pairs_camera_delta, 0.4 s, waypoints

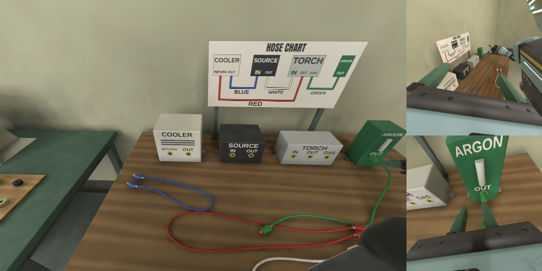R 690 101 614, -6 2 100, 100 -3 6, 32. L -295 -55 166, 89 -13 43, 37 76 -54, 110. Base. Head -19 37. Camera 1396, 0 -80 -60

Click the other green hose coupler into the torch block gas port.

R: position x=-104 y=+21 z=-34 rotation rx=+0.4 ry=-20.9 rz=-16.2 | L: position x=+0 y=+0 z=+1 rotation rx=-0.1 ry=+0.0 rz=+0.0 | base forward=+0 left=+0 turn_left=+0.0
